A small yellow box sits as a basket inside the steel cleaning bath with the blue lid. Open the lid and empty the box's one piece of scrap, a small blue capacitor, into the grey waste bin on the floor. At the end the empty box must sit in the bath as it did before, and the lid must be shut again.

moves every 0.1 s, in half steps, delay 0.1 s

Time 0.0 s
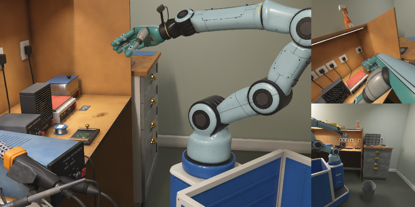C517 R470555598423555468455489589114t518487647i525624648m505625649r485625645l467623622e615527523

hold
Rm500498500
Ri497500500m500477498r500488501l500497501
Ri495500500m500448482r500451492l502474508
Ri494500499m502437454r502431465l507437495
R500500500m503456450r503443437l509429461
Ri498502499m502482466r503475446l506456446
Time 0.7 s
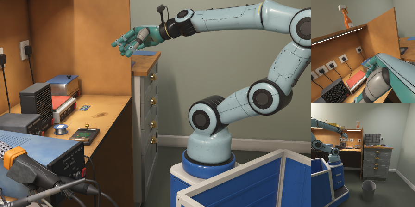C517 R470555598423555468455489589086t518487647i519621649m506560615r486560621l471572625e615527523

Rl501489459
Rm500499493l500501485
Ri499500500m500500494r500500498l500502493
R489504507506500499500t500503501i500496500
R473510521513500495500t500507501i500493500
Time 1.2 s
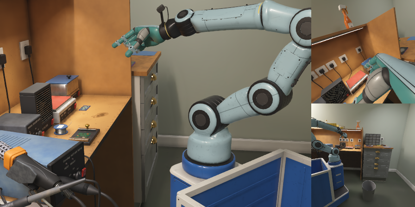C517 R470555598423555468455489589081t518487647i518621649m507552590r488548579l474546573e615527523

R449520539525502491500t500510501i500491500
R430526553536502486500t500511500i500491500
R428528554538502486500t500510500i500490500
R438524547532502487500t500510500i500490500
R451518541525502491500t500510500i500489500
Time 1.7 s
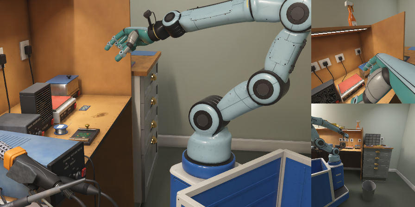C517 R460559606428566480454476586060t518501648i518606649m507552588r488548578l474547571e609517538

R458516536523502492500t500511500i500489500
R460516536521502492500t500510500i500489500
R458518538523504492500t500510500i500495500e442436548
R455518541527504493500t500503500i500499500
R453522543529504491500t500504499i500493499m500500499r500500499
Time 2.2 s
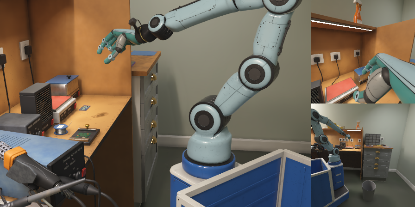C517 R449564617433574495453462580035t518519648i518590649m507552588r488548578l474547571e595501551

R451522547531506491500t499500500i500498500m500500501r500500501e430468549
R446526554539510492500t500503500i500499500m500500501r500500501e421476556
R441528560549514495500t500507499i500494499m500501500r500500499
R436532567555516496500t501516498i501484497m500500497r500500497l501500497
R436532569553512496500t500501500i500501500m500500501r500501500l501500500
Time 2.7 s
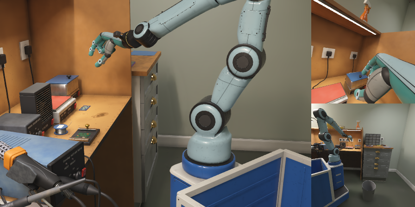C517 R439569628437576518455446571029t518522648i518587649m507552588r488548579l474547571e581496561

R440528572539496490500m500500501r500500501
R444526570524478487500e404490532
R452520569512468483500
R461520564504468482500
R467516559502468482500
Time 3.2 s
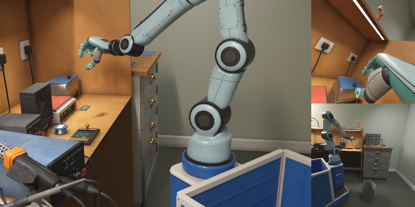C517 R425574644441573535446433551028t518524648i518587649m507552588r488548578l475547571e558493570

R470516557500470484500
R472514557498470484500
R472516557498470482500
R471514559498468482500
R467516561500466482500
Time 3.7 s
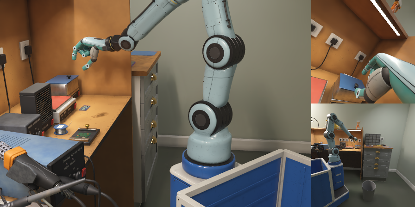C517 R418578656445581521427441535028t518524648i518587649m507552588r488548578l475547571e545492579

R465516564500464480500
R469516561498466480500
R476514550498472484500
R486510533499482490500
hold
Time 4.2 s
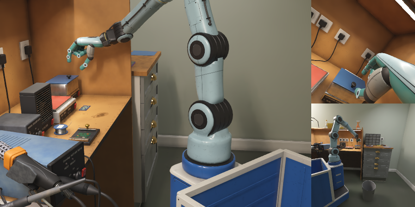C517 R411581668453588508413453515028t518524648i518587649m507552588r488548578l475547571e531494595

R497500506
hold
R500500500500500500500
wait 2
R490512499
R476530495500498502500
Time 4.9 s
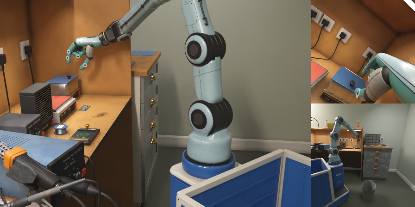C517 R410582670455589506412454512028t518524648i518587649m507552588r488548578l475547571e529494597

R466552494500496502500
R466566494
R476568497
R486562498
R494542499502500502500
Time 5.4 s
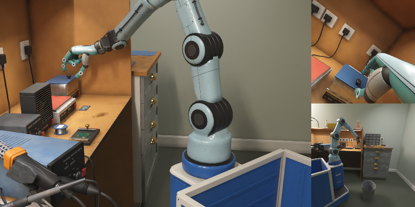C517 R404594669454589505412454510028t518524648i518587649m507552588r488548578l475547571e521498604

hold
hold
Rt500501500i499501500
Rt500504500i499497500
Rt500505500i500496500
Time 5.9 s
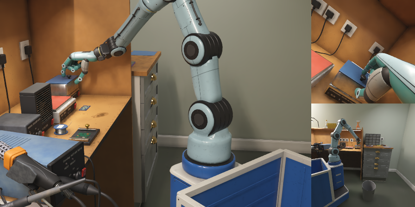C517 R404598669453588506412453510028t518524648i518588649m507552588r488548578l475547571e520499605

Rt500504500
Rt500504500i500496500
Rt500503500i500496500
Rt500503500i500496500
Rt500503500i500496500
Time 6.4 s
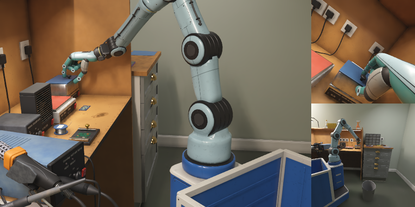C517 R404598669453588506412453510019t518530648i518583649m507552588r488548578l475547571e520499605

Rt500499500i500496500
Rt500501500i500498500
Rt500503499i500497499m500500498r500501497l500500498
Rt500505499i500496499m500500496r500500496l500500497
hold
R500500500m500500496r500501497l500501497
hold
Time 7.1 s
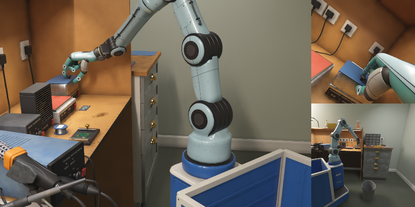C517 R404598669453588506412453510017t518531648i518580649m507552584r488548575l475547568e520499605

Rm500500498r500501498
hold
R500498500
R500494500
R500490500
R498484500
R496482500
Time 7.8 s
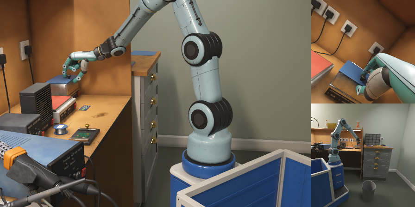C517 R404598669453588506412453510017t518531648i518580649m508552582r488549573l474548566e520499604

R494480501
R490478501t500502500i500498500
R486478502t500499500i500501500
R482476502
R480474502498500498500t500498500i500502500
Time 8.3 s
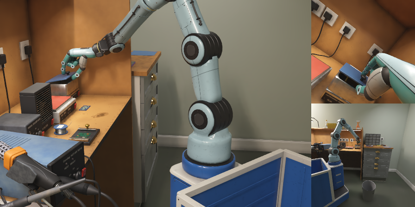C517 R402594669453588506412453510016t518532648i518580649m508552582r488549573l474548566e521498604

R477470504498500496500t500499500
R475462503499500494500i500501500
R472454503501500494500
R468452502501500494500
R461448504501500494500
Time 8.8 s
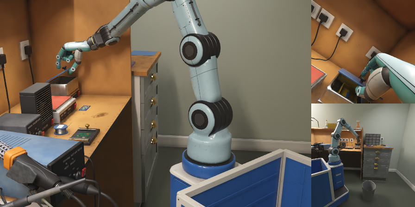C517 R397587670456590505411456510020t518529648i518582649m508552582r488549573l474548566e520498603

R457450505499500494500
R451454507
R447460508498500496500t501500500
R445468506500500496500
R447474506
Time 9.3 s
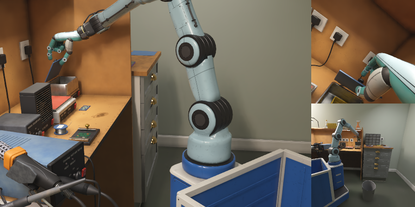C517 R387577671460592504409460510020t518529648i518582649m508552582r488549573l474548566e516499604

R449482504
R451486505
R457492505
R467496504
R490490501
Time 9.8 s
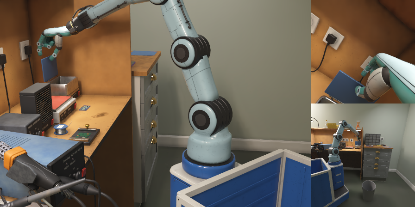C517 R375572672462592505408461510020t518529648i518582649m508552582r488549573l474548566e508502607

R518480498
R551474496500500500500m500500502r500500502l500500501
R573478492498500496500m500500506r500499506l501499505
R585496491495500487500t500503500i500496500m500500506
R585518491494500481500t499507500i500493500
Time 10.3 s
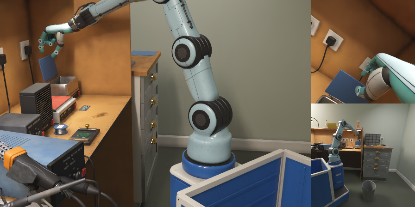C517 R383569671462593504408462510020t518529648i518582649m508551586r488548577l475547569e515498603

R569544492493498475500t499510500i500490500
R545566495491498469500t500511500i501489500
R520576500490498467500t500502499i500496499
R502576502491500469500t500503499i500495499m500500497r500500497l500500498
R494564501494500477500t500501500i500498500m500500501r499500500l500499500
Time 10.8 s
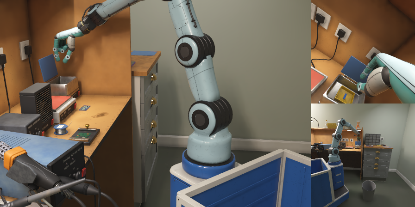C517 R395579670479598499403479511003t518541648i519570649m508552588r488548578l475547571e516498604

R492548499496500483500i500499501m500500501r500500501l500500501
R494530497t500502501
R496514498t500502500i500497499r500501500l501500500
Rt500503499i501495498m500500497r500500497l500500497
Rt500501500i500501500m499500500r499500500l501500500
